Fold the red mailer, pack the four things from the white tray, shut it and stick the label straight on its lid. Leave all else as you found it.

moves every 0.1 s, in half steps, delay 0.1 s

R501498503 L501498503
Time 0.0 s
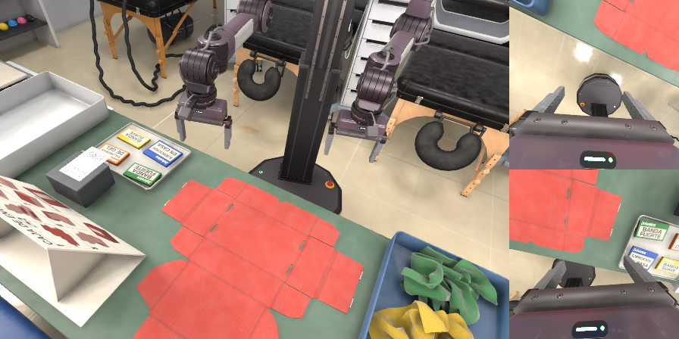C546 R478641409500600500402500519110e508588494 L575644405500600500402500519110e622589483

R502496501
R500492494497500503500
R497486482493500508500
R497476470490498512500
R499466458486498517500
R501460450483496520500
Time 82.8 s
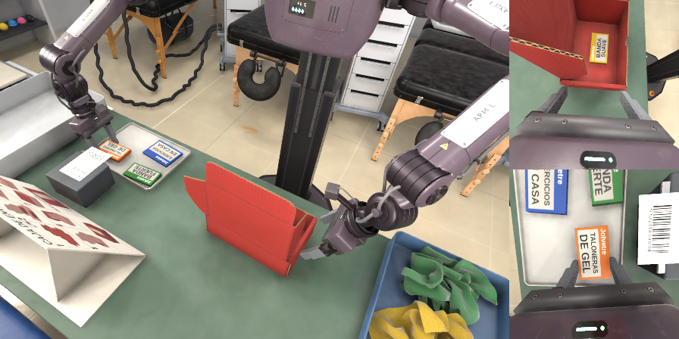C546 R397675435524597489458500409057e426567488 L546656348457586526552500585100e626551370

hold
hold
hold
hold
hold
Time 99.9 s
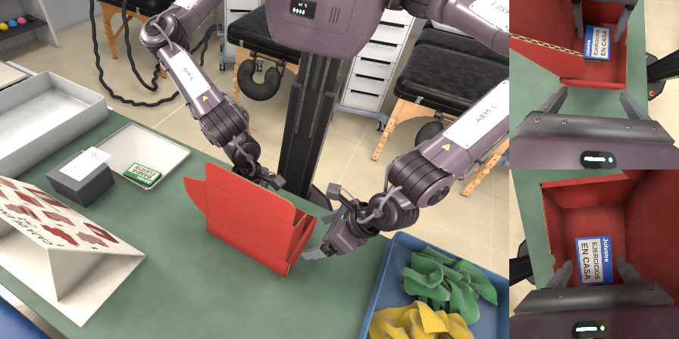C546 R515665369522597486448500415083e455584436 L547656348457586526552500585100e626551370

R450444553e444472539
R427474559
R413492557
R411500558
R411500556
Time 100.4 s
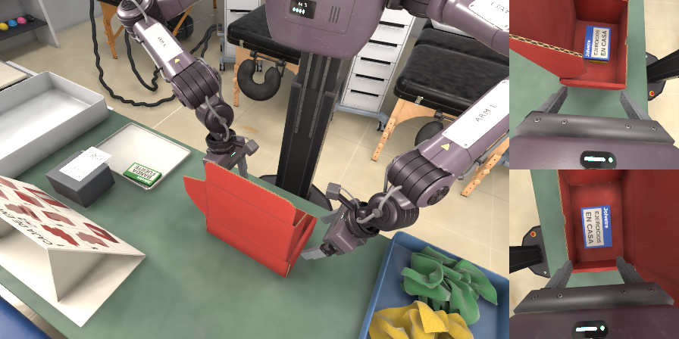C546 R494655384522597486448500415083e437577453 L547656348457586526552500585100e626551370

R413500557
R412500552500500500493
R408502545500498500500
R404504539500494500481
R402504532500492500500
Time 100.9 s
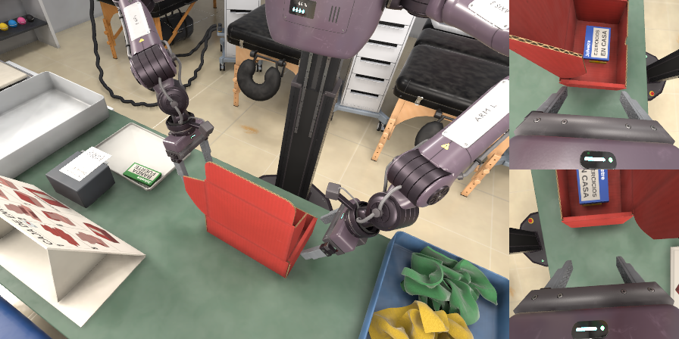C546 R469655397522597487450500413081e428571474 L547656348457586526552500585100e626551370

R401504528500490500471
R402506526500490500500e491478522
R404508526500492500488
R405510529500492500500
R415520532
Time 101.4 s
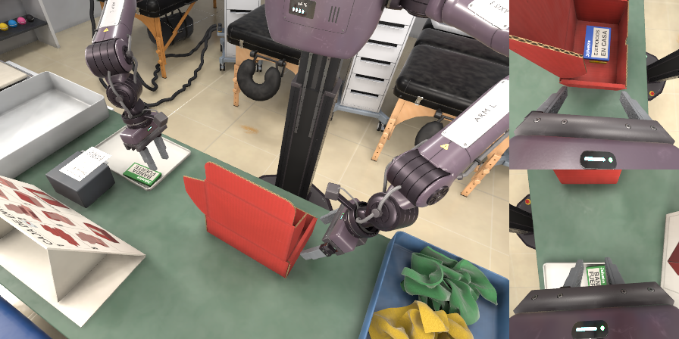C546 R442658405524596489458500409040e425566483 L547656348457586526552500585100e626551370

R431532533
R451534529501498503500
R471524520
R486510510
R496502505
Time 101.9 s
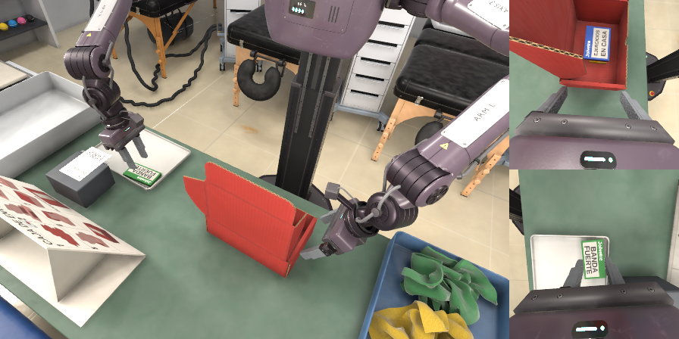C546 R429665411524597490459500409040e426566485 L546656348457586526552500585100e626551370

hold
hold
R501516503
R501532503
R503538503
R503536503
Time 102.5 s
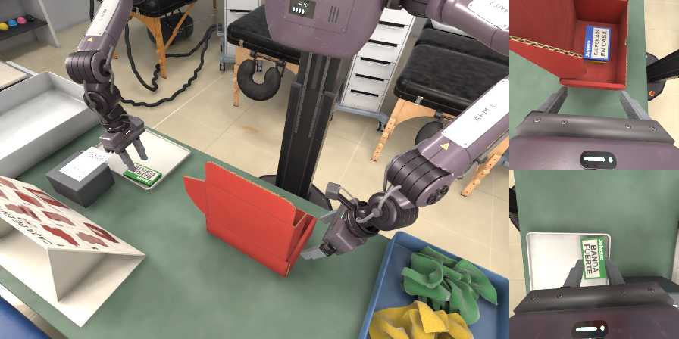C546 R429670411524597490459501409040e426569483 L547656348457586526552500585100e626551370

R503534505
R503528503
R505516510
R507504517
R510504522500500500500
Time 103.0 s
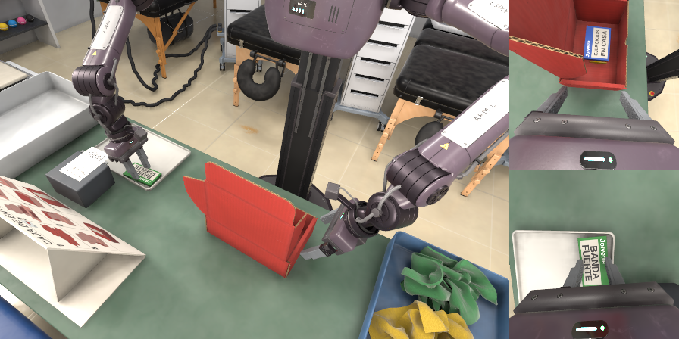C546 R429676412523597490459500409040e427571482 L547656348457586526552500585100e626551370

R510502522
R507496517
R504488508500500500527
R502486501
R503490499
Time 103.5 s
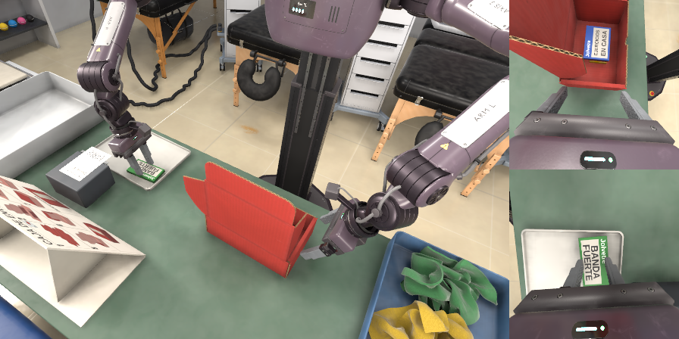C546 R431675416523597489459500409040e426569486 L546656348457586526552500585100e626551370

hold
hold
hold
R499500502
R501512503
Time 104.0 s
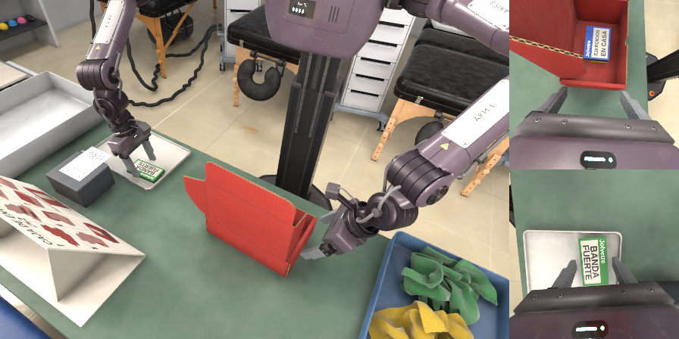C546 R431675415523597489459500409067e426569486 L547656348457586526552500585100e626551370

R501524503
R502518501
R502506501
R502498501500500500500
R501498503500500500476
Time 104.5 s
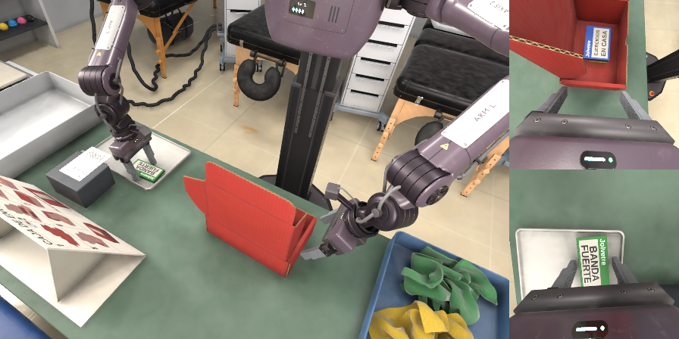C546 R431679416524597490459500409067e427571485 L547656348457586526552500585100e626551370

hold
hold
hold
hold
hold
hold
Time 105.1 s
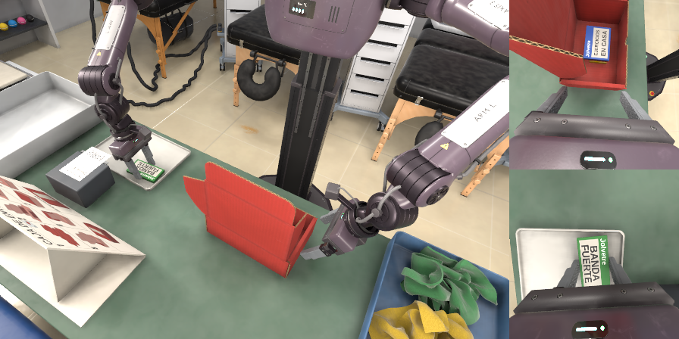C546 R431679416524597490459500409054e427571485 L547656348457586526552500585100e626551370

hold
R502490501
R502454501
R502422501
R503442503
R503480503
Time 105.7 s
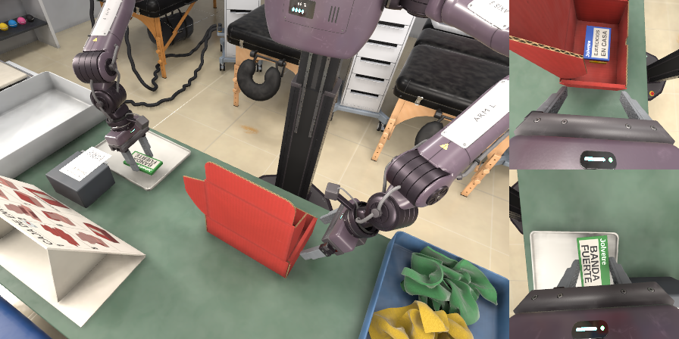C546 R431668415523597489459499409054e426567488 L546656348457586526552500585100e626551370

hold
hold
R502498501
R506492500
R525464487e497488491
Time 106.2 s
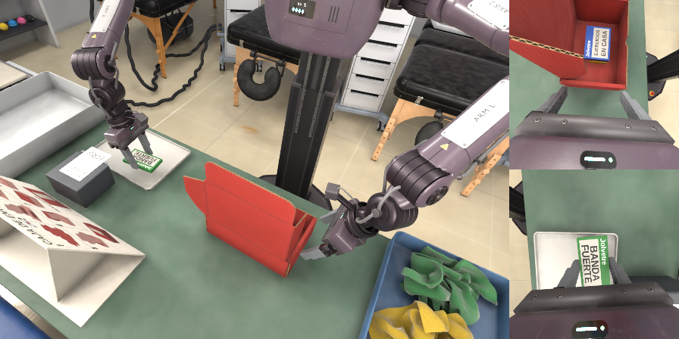C546 R431667415524597490459500409054e426566489 L546656348457586526552500585100e626551370

R548436473
R569438467500502500500
R582458465500504500500
R590480465500506500500
R593494464500508500500
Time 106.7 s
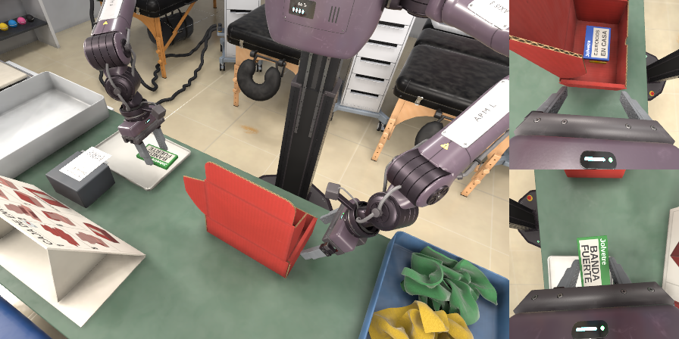C546 R450655406523597489456500410054e425565484 L547656348457586526552500585100e626551370

R595500465501510498500
R595500465501510498500
R595498465500508500500
R594498462500508500500e521522433
R591498457
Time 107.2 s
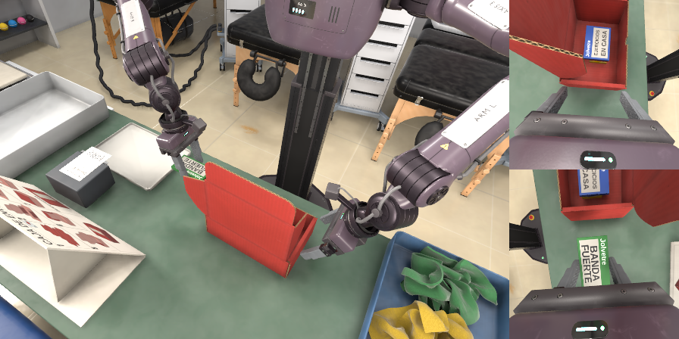C546 R476655395523597487449501414054e429572470 L547656348457586526552500585100e626551370

R588498452
R587498450
R585498449
R586498452
R586500452
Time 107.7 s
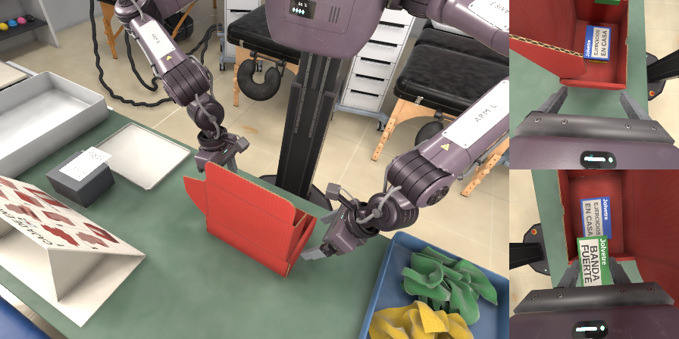C546 R500655381523597487448501414054e441578448 L547656348457586526552500585100e626551370

R583508450
R574522452
R548552467
R522576484e536524484
R505566497e522520496
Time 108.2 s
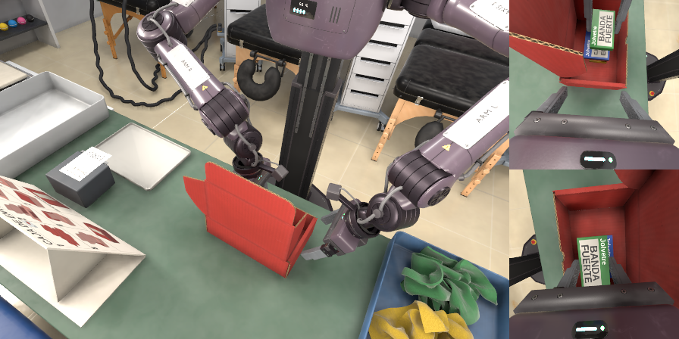C546 R516666370523597488448501414054e456583435 L547656348457586526552500585100e626551370

R497540501e513512500
R497518503
hold
hold
hold
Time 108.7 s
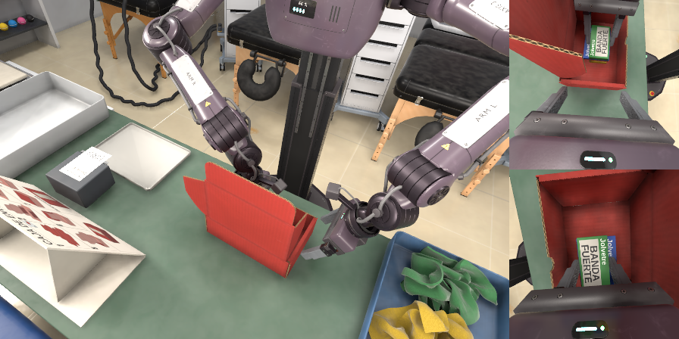C546 R516671369522597487448500414054e457585436 L547656348457586526552500585100e626551370

R499502504500500500515
R499502504500500500509
hold
hold
R499492504
R496456505
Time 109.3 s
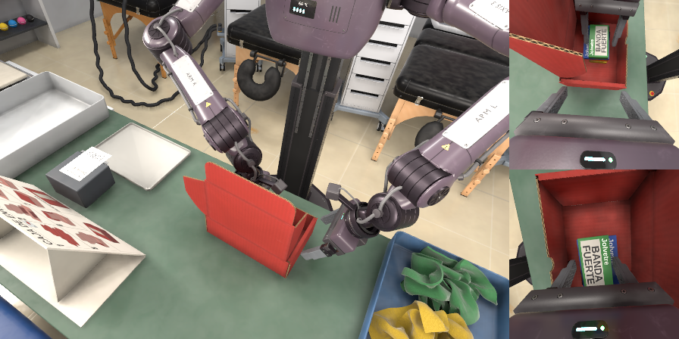C546 R516672370522597487448500414068e457585436 L547656348457586526552500585100e626551370

R489420509498500499497
R469414524492500498500
R450432539487500496494
R433454548477498495500
R422470549469496492491
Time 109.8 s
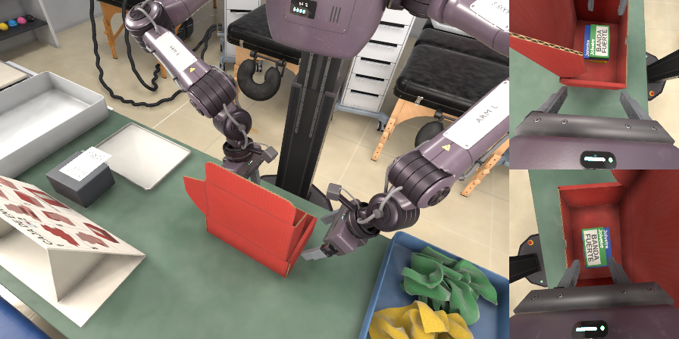C546 R506653377525594476449492415054e441579449 L547656348457586526552500585100e626551370

R417474550468498490500
R419474544466504487500
R423474526469520484500e460462628
R429472505474536477500
R436472490479544474500
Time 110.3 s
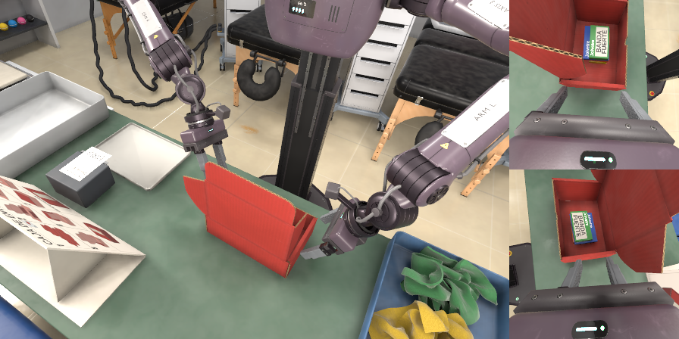C546 R485646385530579447435476428045e427571485 L547656349457586526552500585100e626551370

R442474486481548473500
R444474485484548472500
R444474485484548472500
R444472485483550474500
R445476483485548474500
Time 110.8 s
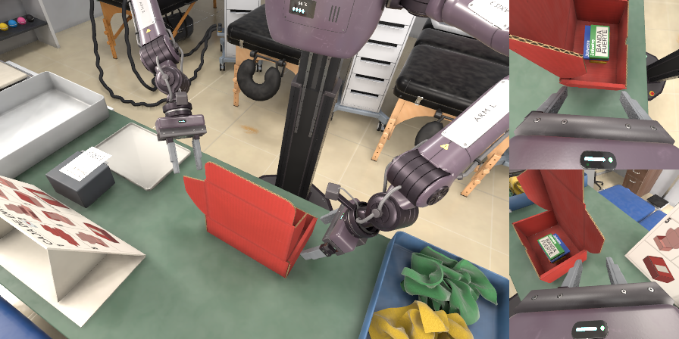C546 R468639380517562424406489469045e427567499 L547656348457586526552500585100e626551370

R456488474488538479500
R471502466490526484500
R482506471493518489500
R488504484495512494500
R498500493
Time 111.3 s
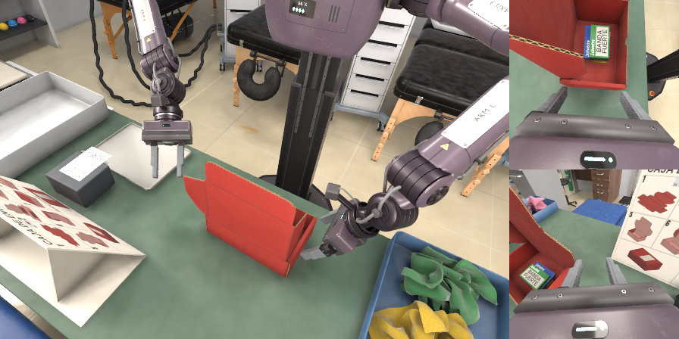C546 R460638373506554416400501493045e428571497 L547656348457586526552500585100e626551370

hold
R501498503
hold
R503500499 L499502504
R507512483503500499500 L486514512
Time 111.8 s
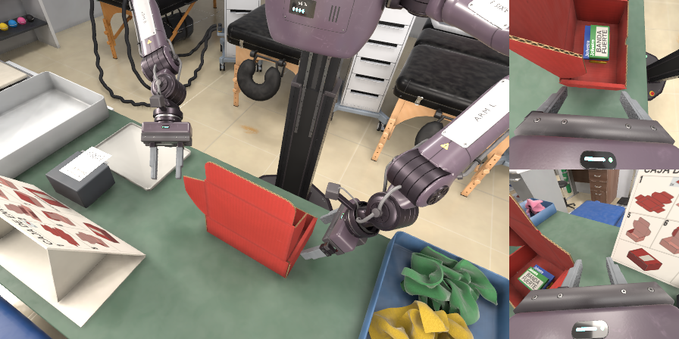C546 R460638373506554416400501494045e428571497 L547656348457586526552500585100e626551370

R515522471 L475526519500502500500
R526514491494500505500 L481528515
R533502523484500510500 L494522506
R537498541484494510500e502500515 L501518503
R543500537489486509500 L503518505
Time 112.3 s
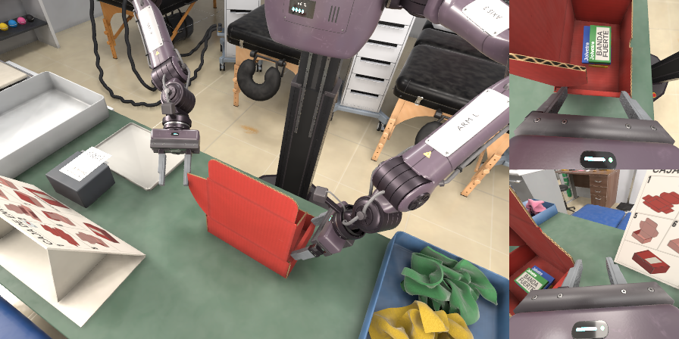C546 R466641374505548412400496492044e429575496 L542661351457586527553500585100e622554369

R542502519493476508500 L505520506
R540504506498466506500
R539502497501462504500 L505520506
R535502496501462504500
R532500493501462503500
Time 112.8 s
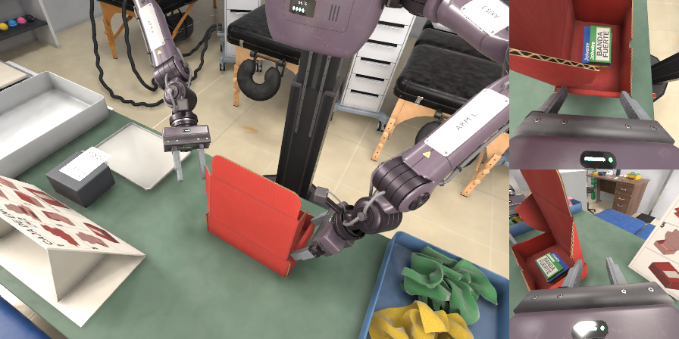C546 R476642376528546416407489464044e429574495 L542661351457586527553500585100e622555369

R530500491503462503500
R529500486503464503500
R529500482505464504500
R530498478505464504500
R529498474506464502500
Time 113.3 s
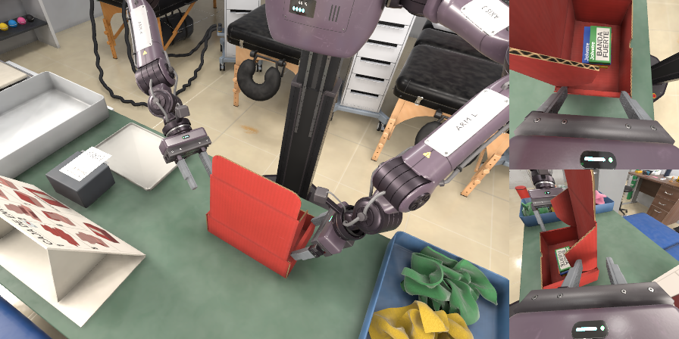C546 R483642373552549430424489436044e428574489 L542661351457586527553500585100e622555369

R526498470509464499500
R523498467511466497485
R527498469511474497500
R532500472512484495473
R525500474510494495500
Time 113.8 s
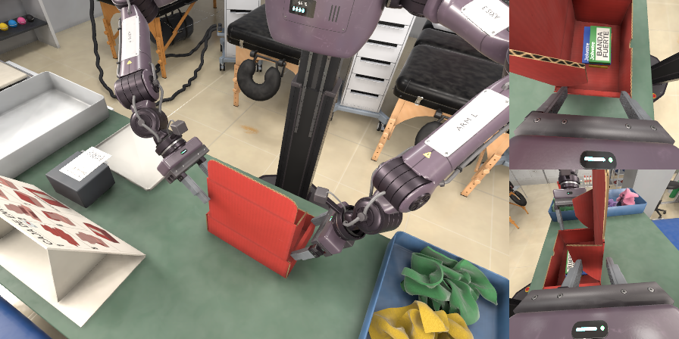C546 R491642365572553454447499415038e432577467 L542661351456586527553500585100e622555369

R510500476508500496472
R500500481505500497500
R497500489
R498500493
hold
